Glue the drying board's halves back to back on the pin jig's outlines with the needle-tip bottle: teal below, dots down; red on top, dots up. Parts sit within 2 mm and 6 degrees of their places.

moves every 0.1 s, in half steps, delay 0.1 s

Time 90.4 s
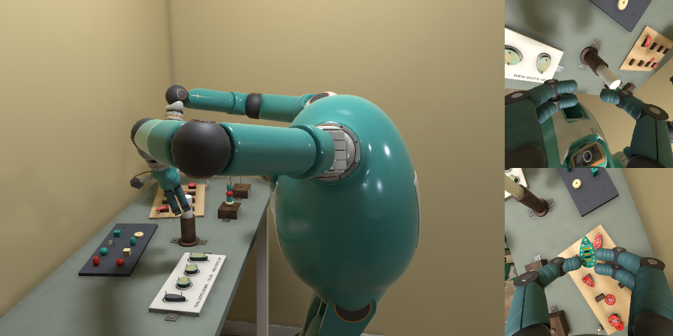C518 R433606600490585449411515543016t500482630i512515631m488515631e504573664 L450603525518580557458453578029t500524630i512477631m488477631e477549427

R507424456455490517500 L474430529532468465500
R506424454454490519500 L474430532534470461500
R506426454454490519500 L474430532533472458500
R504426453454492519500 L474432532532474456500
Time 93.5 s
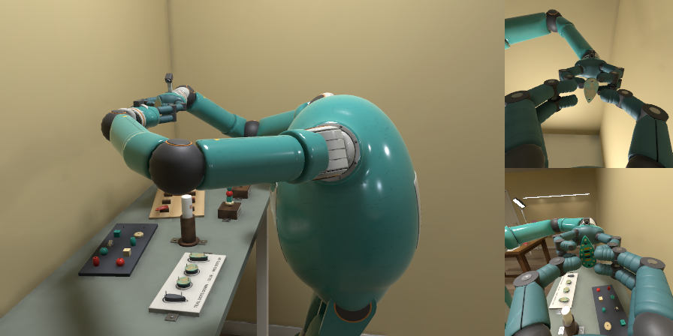C518 R434558563482500402402500518016t500482630i512515631m488515631e499596654 L436556560519502598402500519029t500524630i512477631m488477631e464559441

L503500515
hold
hold
hold
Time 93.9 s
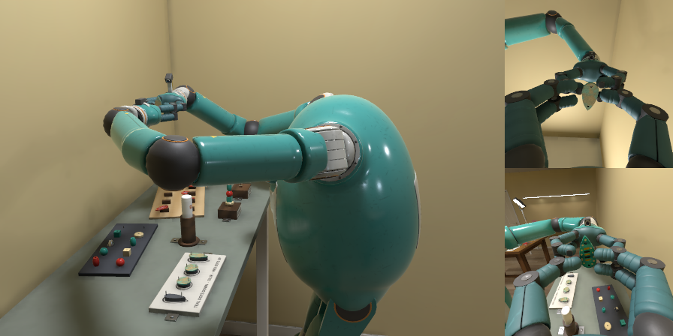C518 R434557563482500402402500518016t500482630i512515631m488515631e499595654 L436556563520503598402500520029t500524630i512477631m488477631e463558442

L499498502
L501498503
hold
hold
hold
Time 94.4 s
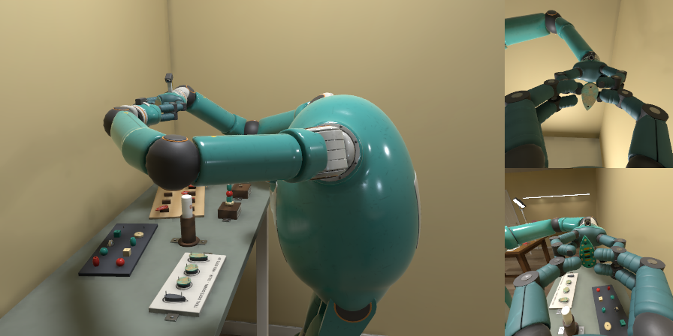C518 R434557563482500402402500518016t500482630i512515631m488515631e499595654 L436556563520503598402500520029t500524630i512477631m488477631e463558442

Lt500495500i500506500m500505500
hold
Li500506500m500505500
Lt500501500i500506500m500505500
Lt500503500i500506500m500505500
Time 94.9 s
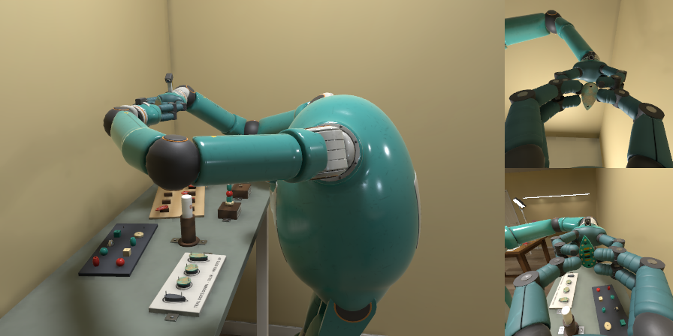C518 R435557563482500402402500518016t500482630i512515631m488514631e499595654 L436556563520503598402500520019t500520630i512484631m488483631e463558442

Li500506500m500505500
Li500506500m500505500
Li500506499m500500499
Lt500497500i500501499m500501499
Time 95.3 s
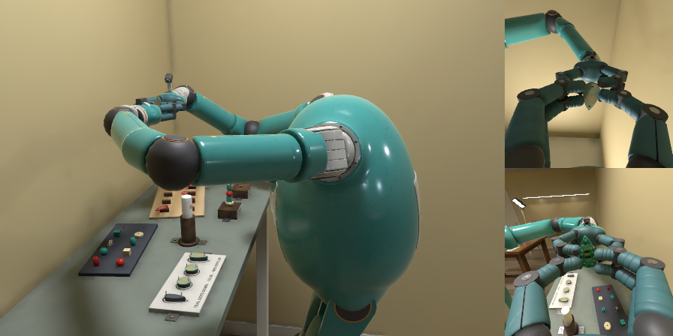C518 R434557563482500402402500518016t500482630i512515631m488515631e499595654 L436556563520503598402500520017t500522629i512489631m488487631e463558442

Lt500495498i500502498m500502498
Lm500503499
Lt500496499
Lt500497499
